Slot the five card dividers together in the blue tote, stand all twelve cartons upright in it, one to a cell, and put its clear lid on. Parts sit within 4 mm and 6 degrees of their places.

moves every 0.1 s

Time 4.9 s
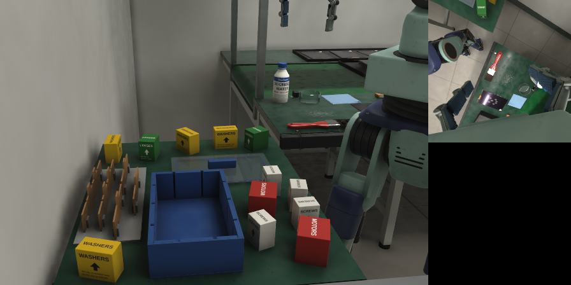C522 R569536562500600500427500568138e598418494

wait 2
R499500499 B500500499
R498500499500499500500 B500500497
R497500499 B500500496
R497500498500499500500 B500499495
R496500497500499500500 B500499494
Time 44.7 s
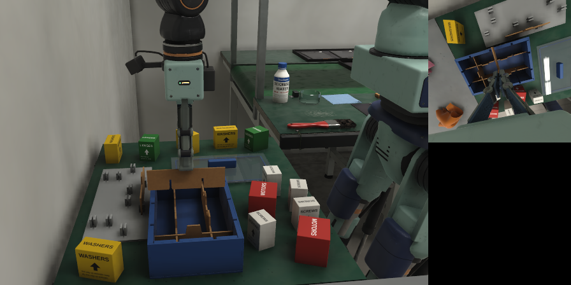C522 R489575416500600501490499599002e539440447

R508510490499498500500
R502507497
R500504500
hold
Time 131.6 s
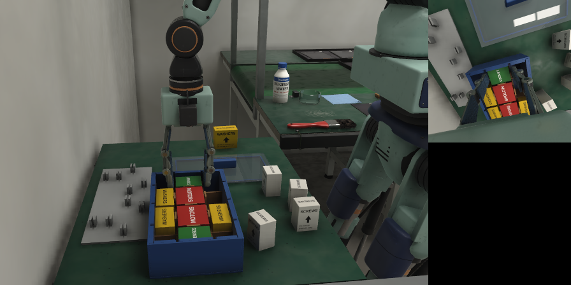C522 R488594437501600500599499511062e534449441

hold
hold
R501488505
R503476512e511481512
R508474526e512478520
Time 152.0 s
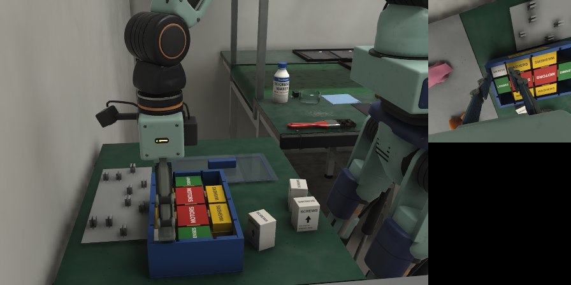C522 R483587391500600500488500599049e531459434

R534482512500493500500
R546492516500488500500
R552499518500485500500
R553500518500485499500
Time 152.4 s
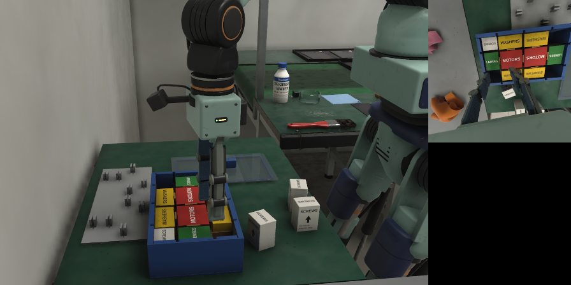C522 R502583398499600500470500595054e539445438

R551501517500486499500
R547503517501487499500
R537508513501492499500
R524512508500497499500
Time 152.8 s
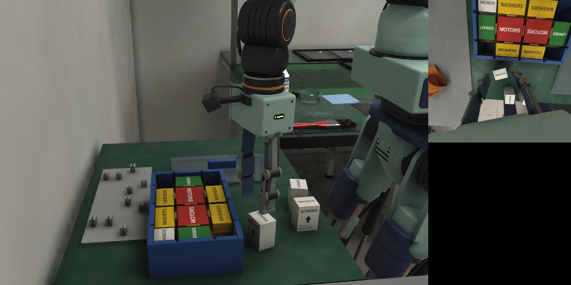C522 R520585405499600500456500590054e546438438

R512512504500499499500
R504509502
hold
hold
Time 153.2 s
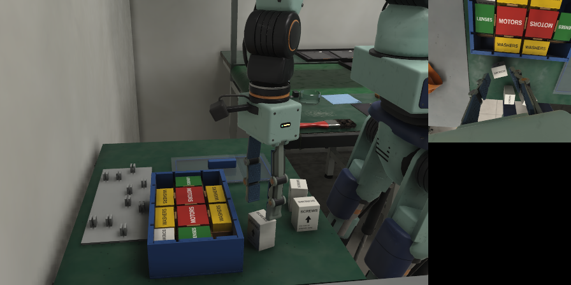C522 R522588406500600500456500590054e545439437

hold
hold
hold
R500508500
R501516500500501500500
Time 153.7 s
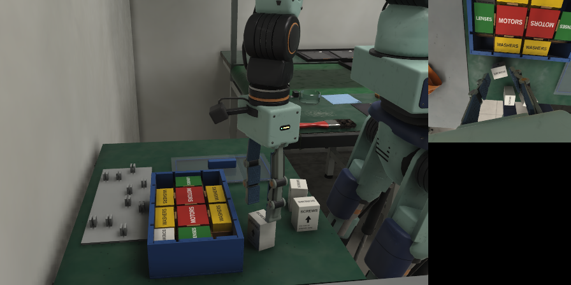C522 R522591406500600500456500590054e545440436

R501515500
R500509500
hold
hold
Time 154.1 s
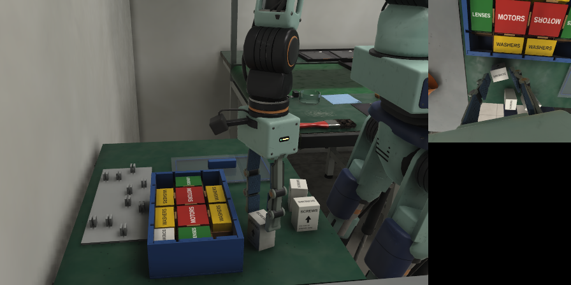C522 R522594406500600500456500590054e543443434

R500500500501500500480
hold
hold
hold
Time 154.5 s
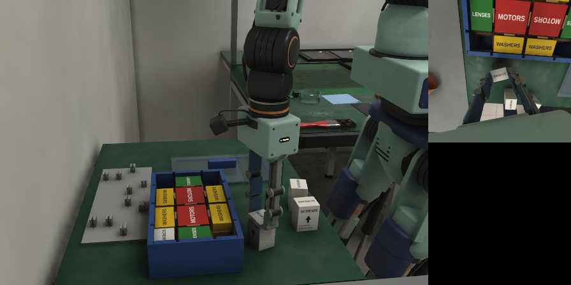C522 R522594406500600501456499590041e543443433

hold
hold
hold
R500500499499500500490
hold
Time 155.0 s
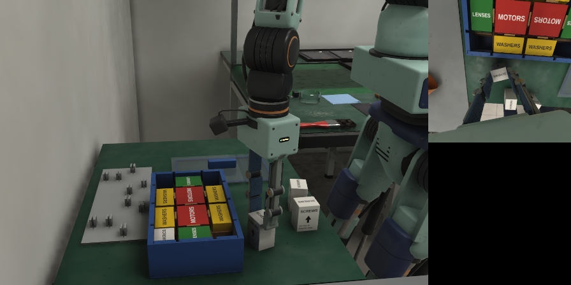C522 R522594406500600500457500590040e543443433

R500500500
hold
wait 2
R500486500
R499470501
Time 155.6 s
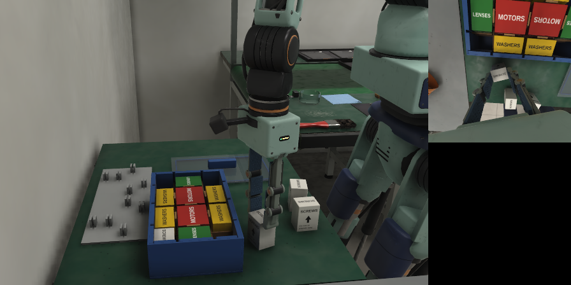C522 R522592406500600500457500590040e544442435

R495456503e516472525
R489453508501501500500e515473530
R476463517501504500500
R463477525500508500500
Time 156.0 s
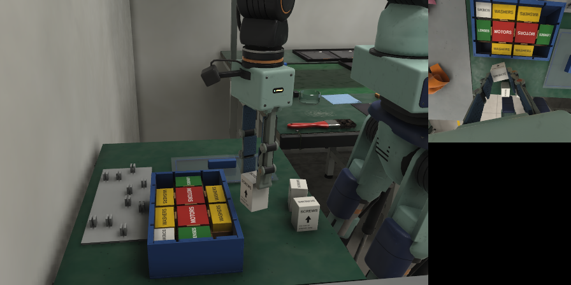C522 R517574409499600501459499591040e550431446

R455490530500511499500
R453497532500512500500
R453500532500512500500
R453500532500512501500
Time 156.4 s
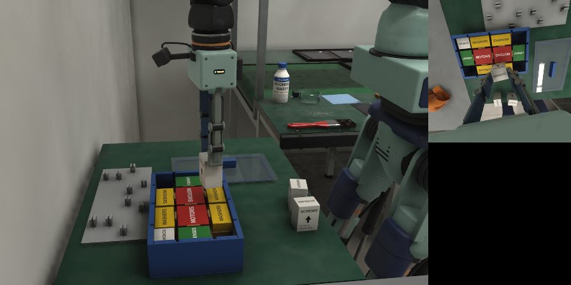C522 R497571422501600500475500597040e543434455

R454501532500511501500
R457503529500509501500
R466507523500506500500
R477510516501503501500
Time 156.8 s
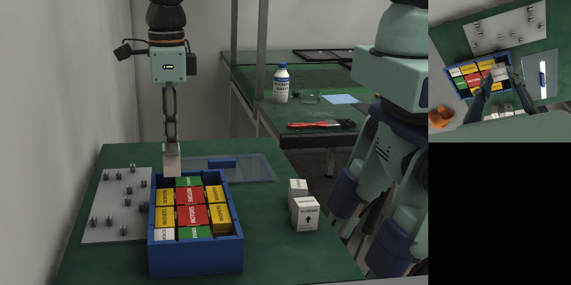C522 R479573434501600500488500599040e535441461

R488510508
R496507503
hold
R501501499
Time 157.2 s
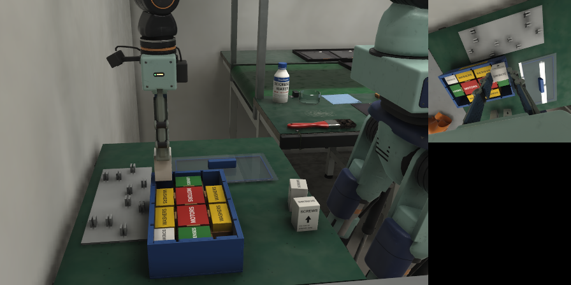C522 R476576436500600501489499599040e533444461

hold
hold
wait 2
R501502499
R501503499499500499500
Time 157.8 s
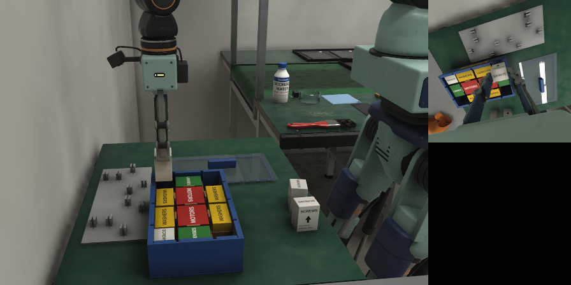C522 R476576436500600501489499599040e533444461

R501505499
R500505500500500500500
R499506501
R499506501
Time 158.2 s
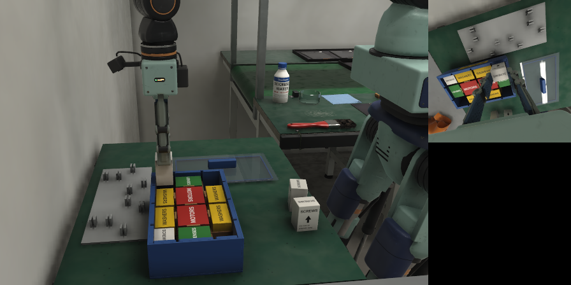C522 R476579436500600500489500599040e532445461

R499506500
R500505500
R500505500
R500505500
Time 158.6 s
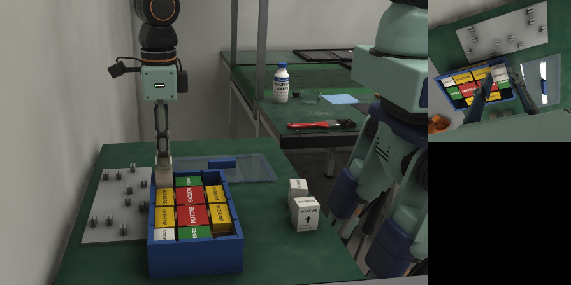C522 R476581436500600500489500599040e531447460

R500506500
R500506500
R500506500
R500505500
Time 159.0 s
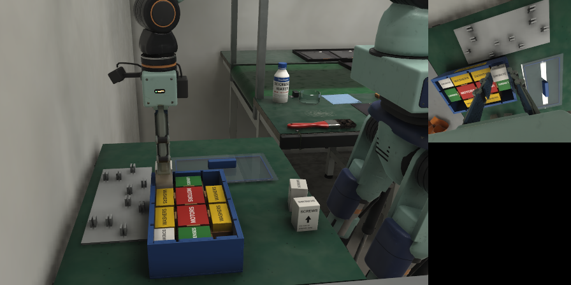C522 R476583436500600500489500599040e529448460

R500505500
R500505500
R500506500
R500506500
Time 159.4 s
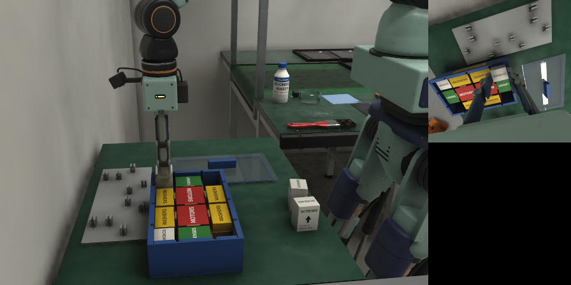C522 R476586436500600500489500599040e528450460

R500506500
R500505500
R500505500
R500504500
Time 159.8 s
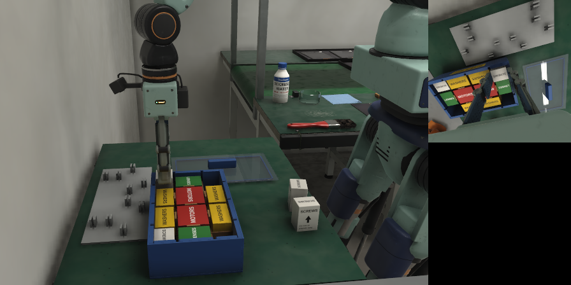C522 R476589436500600500489500599040e528451459

hold
hold
hold
R500500500500500500510
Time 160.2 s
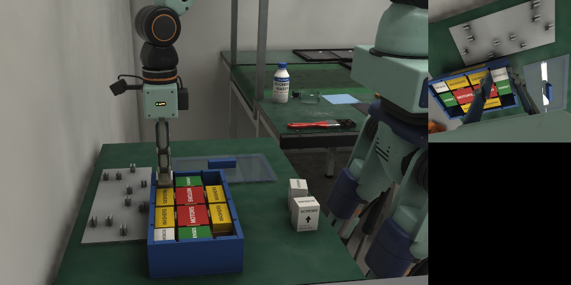C522 R476589436500600500489500599040e527452459

R500500500500500500509
hold
hold
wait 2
R510493500
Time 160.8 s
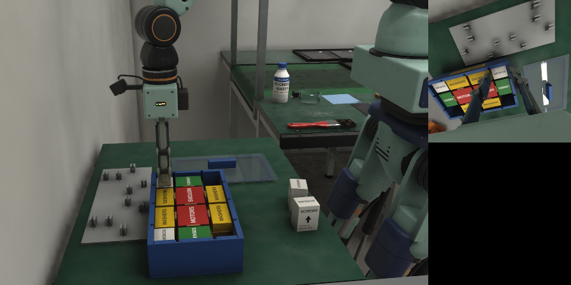C522 R476589436500600500489500599049e527452459

R523487499500501499505
R538489499500503499500
R549496499500505498500
R553499499500506497500
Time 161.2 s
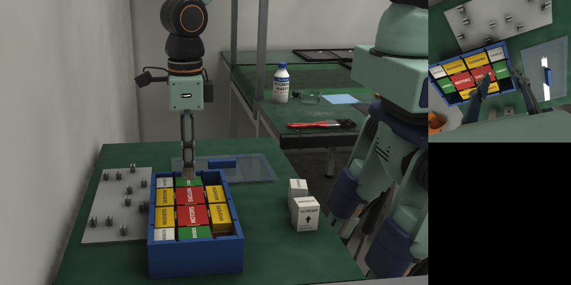C522 R491585436501600500493500600054e534443458

R554498499500506496500
R555498500500506496500
R554498499500506496500e516485498
R553498499500506496500e515487498
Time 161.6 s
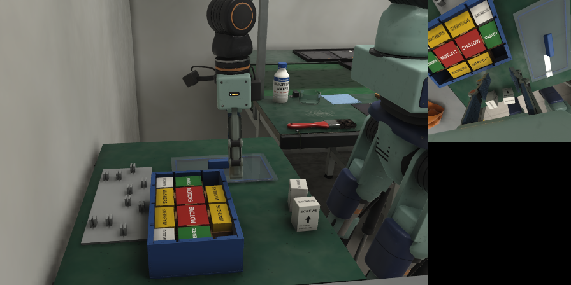C522 R512585436505600500501500600054e542435456

R553499499500506496500e515488496
R552499499500505497500
R549500499500504497500
R538505500
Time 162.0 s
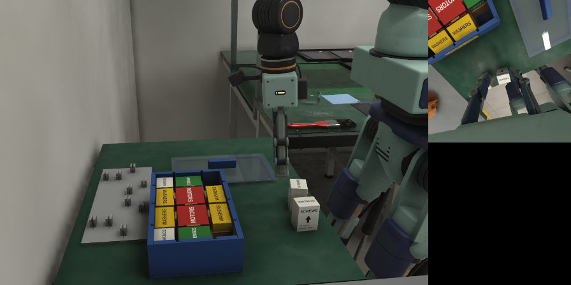C522 R537584436509600499510500599054e549430453

R525510500500501499500
R513510500
R504507499
R500504500
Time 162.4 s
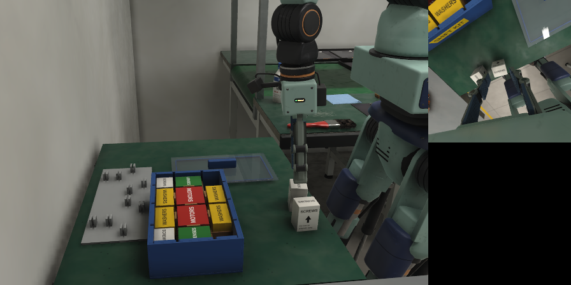C522 R544588436510600499511500599054e548432450

hold
R500500500
hold
hold
R501509500
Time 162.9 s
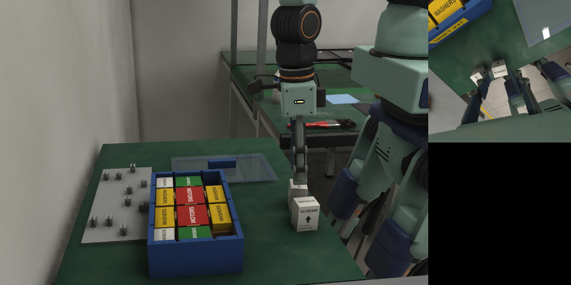C522 R544588436510599499511500599054e548432450

R501516500
R501516500
R500510500500499500500
hold
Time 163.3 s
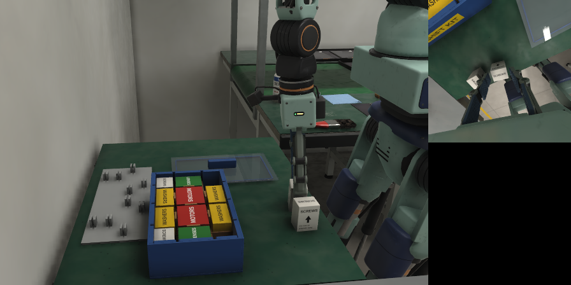C522 R544594436511599499510500599054e543437446

R500501500
R500500500500500500480
hold
hold
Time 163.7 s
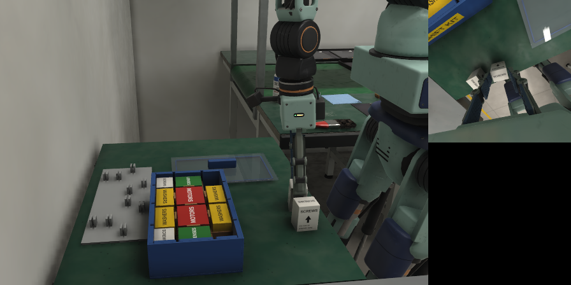C522 R544594436511599499510500599047e543437446

hold
hold
hold
R500500500500500500490
hold
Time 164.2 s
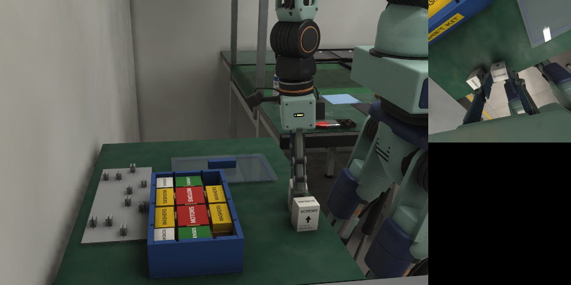C522 R544594436511599499510500600040e543437446

hold
hold
hold
R500486500
R499470499
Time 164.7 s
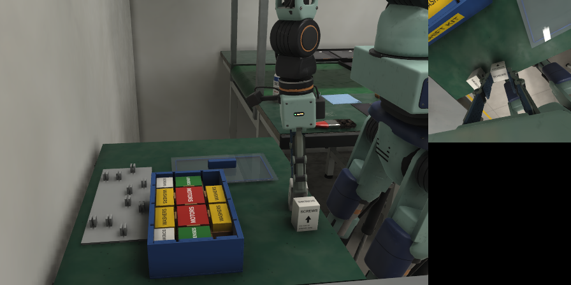C522 R544592436511599499510500600040e544435447

R492460493
R484460484500499500500
R474469472500496499500
R466480463500494499500
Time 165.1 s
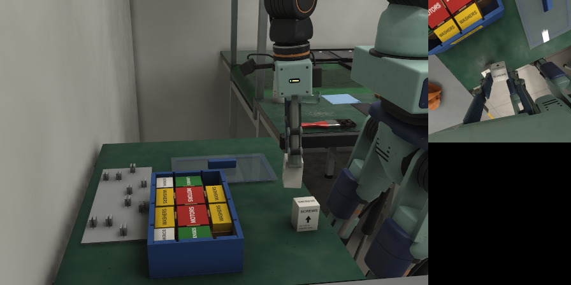C522 R538576429510599500507500600040e556425453

R462491460500493499500
R461496459499493500500
R461497459499493501500
R462497459499493501500
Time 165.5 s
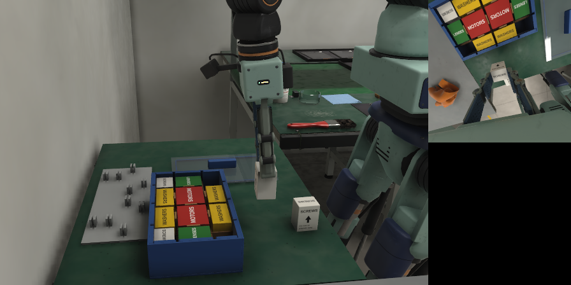C522 R523573414511599501498500600040e549431446

R463498460499494501500e480521486
R464499462499495501500
R471504470500497501500
R481508479
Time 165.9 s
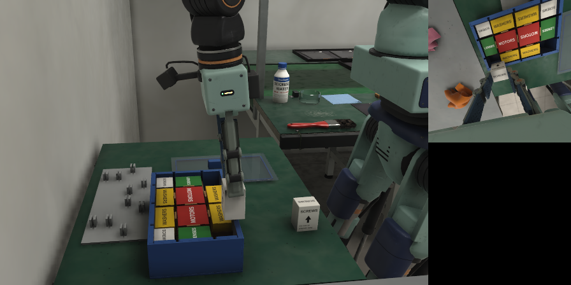C522 R507573395511599502489499599040e541441439

R490509489499499501500
R496507497
hold
hold
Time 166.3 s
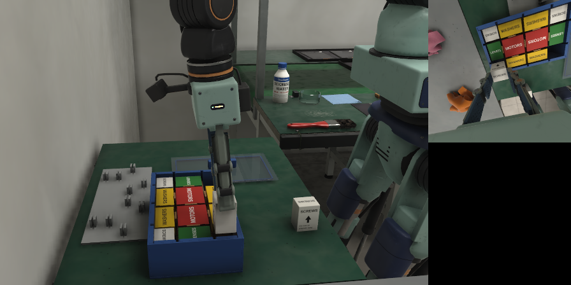C522 R505576392511599501488500599040e539444437

hold
hold
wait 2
R500502501
R500503501
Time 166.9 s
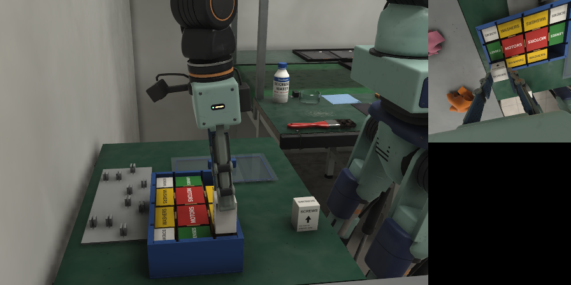C522 R505577393511599501489500599040e539444437

R500505501
R500505500
R500506500
R500506500
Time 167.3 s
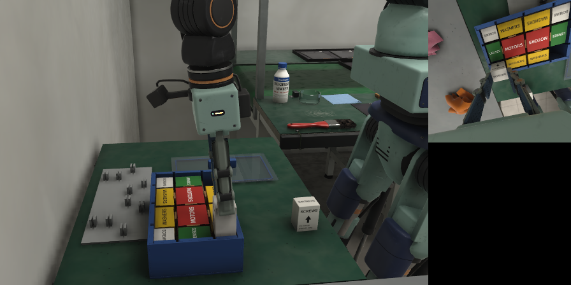C522 R505579393511599501489500599040e539446437

R501506499
R501505499
R500505500
R500505500
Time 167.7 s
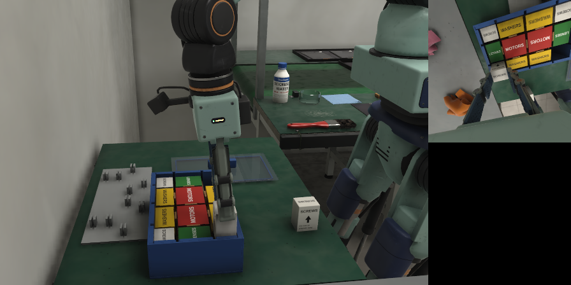C522 R505582393511599501489500599040e538447436

R500506500
R500506500
R500506500
R500505500
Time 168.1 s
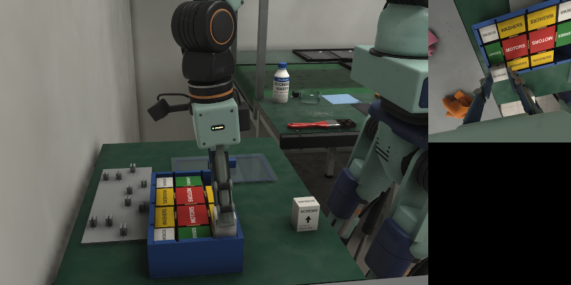C522 R505584393511599501489500599040e537449435

R500505500
R500505500
R500506500
R500506500
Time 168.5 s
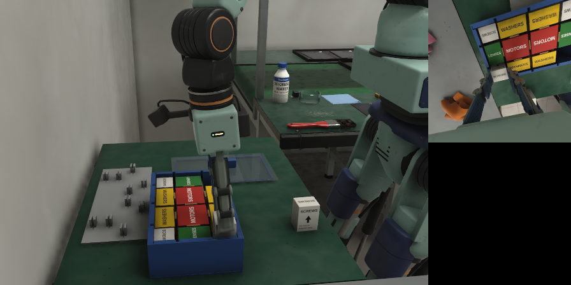C522 R505587393511599501489500599040e536450435

R500506500
R500505500
R500504500
hold
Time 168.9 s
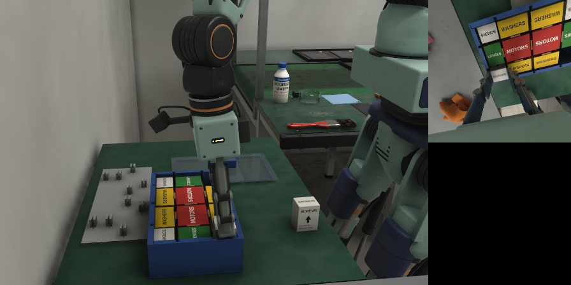C522 R505589393511599501489500599040e535452434

hold
R500499500500501500510
R500500500501501500509
hold
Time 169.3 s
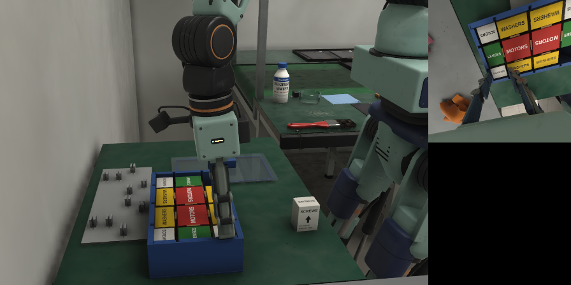C522 R505589393511599502489499599049e536452434

R500500500
hold
hold
R501498501499500500497
R506491504
